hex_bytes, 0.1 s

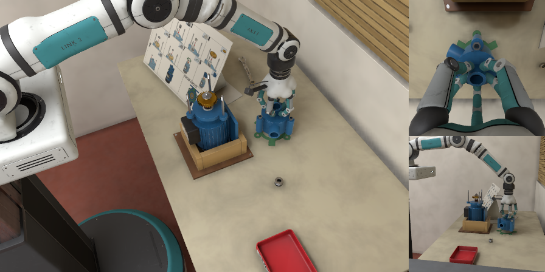R 159 866 781, 0 100 0, 53 0 85, 29, tips 0 -22 146, 21 -6 146, 13 18 146, -13 19 146, -21 -7 146. Base. Camera 973, -6 78 62, 100 8 0

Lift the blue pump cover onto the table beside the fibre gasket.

801800848800800800E95800800800800800800800800800800800800800800800800800800
